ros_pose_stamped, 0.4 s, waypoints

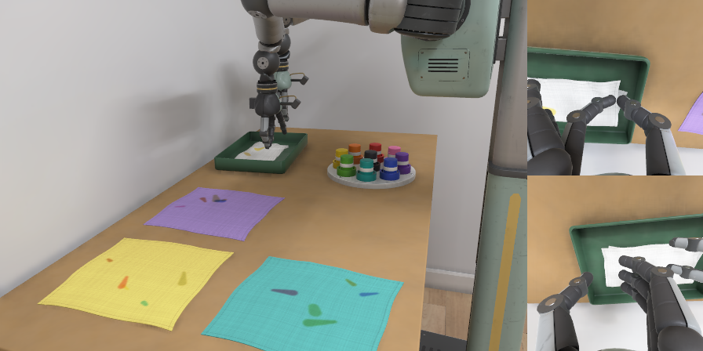R 581 -239 121, -1 0 -100, -15 99 0, 37, tips 0 -42 145, 23 14 147, 0 13 147, -23 15 147. L 537 -45 81, 0 1 -100, -16 99 1, 0, tips 0 12 144, 23 -101 130, 0 -6 145, -23 -99 133. Base. Camera -53 1169 443, 42 -84 -33, -90 -44 -4
right_pose: {position: {x: 0.5812, y: -0.2387, z: 0.1209}, orientation: {x: 0.076, y: -0.997, z: 0.002, w: 0.004}}
right_gripper: {position: 0.0374}
right_thumb: {thumb_x: 0.0000, thumb_y: -0.0425, thumb_z: 0.1448}
right_index: {index_x: 0.0230, index_y: 0.0144, index_z: 0.1470}
right_middle: {middle_x: 0.0000, middle_y: 0.0126, middle_z: 0.1465}
right_ring: {ring_x: -0.0230, ring_y: 0.0147, ring_z: 0.1467}
left_pose: {position: {x: 0.5366, y: -0.0454, z: 0.0809}, orientation: {x: -0.079, y: 0.997, z: 0.004, w: 0.002}}
left_gripper: {position: 0.0004}
left_thumb: {thumb_x: 0.0000, thumb_y: 0.0117, thumb_z: 0.1442}
left_index: {index_x: 0.0230, index_y: -0.1006, index_z: 0.1304}
left_middle: {middle_x: 0.0000, middle_y: -0.0064, middle_z: 0.1453}
left_ring: {ring_x: -0.0230, ring_y: -0.0986, ring_z: 0.1328}
base: {forward: 0.0000, left: 0.0000, turn_left: 0.000}

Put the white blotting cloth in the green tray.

right_pose: {position: {x: 0.5813, y: -0.2387, z: 0.1208}, orientation: {x: 0.076, y: -0.997, z: 0.002, w: 0.004}}
right_gripper: {position: 0.0375}
right_thumb: {thumb_x: 0.0000, thumb_y: -0.0422, thumb_z: 0.1447}
right_index: {index_x: 0.0230, index_y: 0.0150, index_z: 0.1474}
right_middle: {middle_x: 0.0000, middle_y: 0.0127, middle_z: 0.1465}
right_ring: {ring_x: -0.0230, ring_y: 0.0148, ring_z: 0.1474}
left_pose: {position: {x: 0.5365, y: -0.0486, z: 0.0535}, orientation: {x: -0.079, y: 0.997, z: 0.004, w: 0.002}}
left_gripper: {position: 0.0056}
left_thumb: {thumb_x: 0.0000, thumb_y: 0.0126, thumb_z: 0.1450}
left_index: {index_x: 0.0230, index_y: -0.1024, index_z: 0.1289}
left_middle: {middle_x: 0.0000, middle_y: -0.0108, middle_z: 0.1471}
left_ring: {ring_x: -0.0230, ring_y: -0.1027, ring_z: 0.1289}
